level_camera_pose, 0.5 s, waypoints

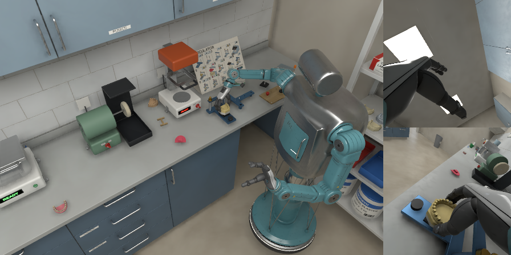R 168 1263 1479, 11 98 -16, -83 0 -56, 62, tips 16 9 125, 24 86 125, 7 86 125. L 197 995 738, -94 -22 -25, -19 97 -16, 96, tips 15 12 123, 21 -106 124, 4 -106 125. Base. Camera 2232, -2 70 72, 100 3 0
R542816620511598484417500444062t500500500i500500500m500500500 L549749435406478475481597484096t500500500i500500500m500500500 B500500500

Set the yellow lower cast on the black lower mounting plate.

R542818620511598484417500444047t502531495i498484499m500485498
